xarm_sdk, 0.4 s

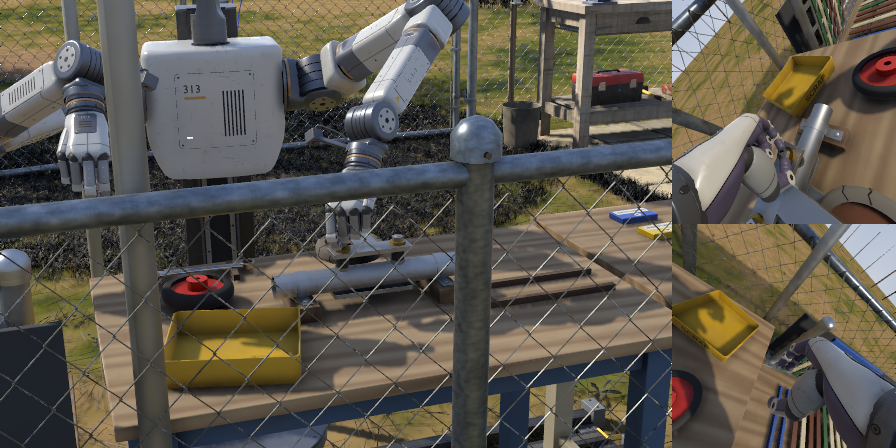R 604 -209 221, 0 0 -100, 100 -1 0, 48, tips 15 15 124, 24 78 125, 6 79 125, -10 40 66, -21 39 60. L 589 177 103, 0 -1 -100, -86 52 0, 4, tips 17 -33 106, 18 -60 107, 7 -45 63, -10 -43 56, -22 -41 51. Base. Camera 2090 -86 651, -94 16 -31, 17 98 -2
right.set_servo_cartesian([604.2, -209.0, 221.2, -179.9, 0.0, 89.5])
right.set_gripper_position(428)
right.move_thumb(15.1, 15.1, 124.1)
right.move_index(23.6, 78.2, 125.3)
right.move_middle(6.0, 78.8, 125.1)
right.move_ring(-10.1, 40.0, 66.4)
right.move_little(-21.3, 39.0, 59.6)
left.set_servo_cartesian([589.3, 177.5, 102.5, -179.7, -0.2, -121.2])
left.set_gripper_position(36)
left.move_thumb(17.2, -33.2, 105.7)
left.move_index(18.2, -60.0, 107.3)
left.move_middle(6.7, -44.5, 63.0)
left.move_ring(-10.3, -42.9, 55.7)
left.move_little(-21.8, -41.4, 51.2)
base.move(0.0, 0.0, 0.0)

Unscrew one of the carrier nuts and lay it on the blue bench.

right.set_servo_cartesian([604.1, -208.5, 221.4, -180.0, 0.0, 89.6])
right.set_gripper_position(430)
right.move_thumb(15.3, 14.8, 124.2)
right.move_index(23.6, 78.4, 125.3)
right.move_middle(5.9, 78.8, 125.1)
right.move_ring(-10.1, 40.1, 66.6)
right.move_little(-20.6, 39.1, 59.7)
left.set_servo_cartesian([589.0, 177.1, 102.6, -180.1, 0.1, -96.2])
left.set_gripper_position(0)
left.move_thumb(18.5, -38.3, 103.4)
left.move_index(19.2, -54.5, 104.4)
left.move_middle(6.7, -44.6, 62.9)
left.move_ring(-10.1, -42.4, 55.7)
left.move_little(-21.4, -41.3, 51.2)
base.move(0.0, 0.2, 0.0)
